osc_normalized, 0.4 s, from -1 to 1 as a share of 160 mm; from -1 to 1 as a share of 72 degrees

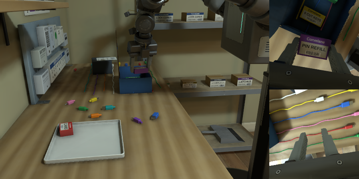R 560 -349 170, 26 4 -97, 12 -99 -1, 31. L 524 55 115, 11 -32 -94, -94 -34 0, 59. Base. Camera 489 1053 371, 6 -94 -33, -100 -5 -2

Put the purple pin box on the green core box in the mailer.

[0.000, 0.000, 0.000, 0.000, 0.000, 0.000, 0.44, 0.167, -0.658, -0.019, 0.006, 0.001, -0.119, -0.01, 0.000, 0.000, 0.000]
